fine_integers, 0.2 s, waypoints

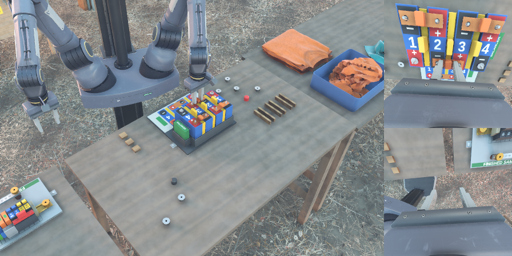R 371 -365 216, 1 0 -100, 34 -94 0, 57. L 353 236 140, 0 0 -100, 33 -94 0, 25. Base. Camera 1472 -210 1213, -65 24 -72, 35 94 0
37090,-36536,21605,-30942,-5357,-127,5691,35263,23598,13987,-30948,-5303,58,2491,0,0,0

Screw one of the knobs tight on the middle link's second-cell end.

37052,-36540,21617,-30933,-5357,-134,5691,35254,23579,14038,-30955,-5296,22,2991,-1,7,-6
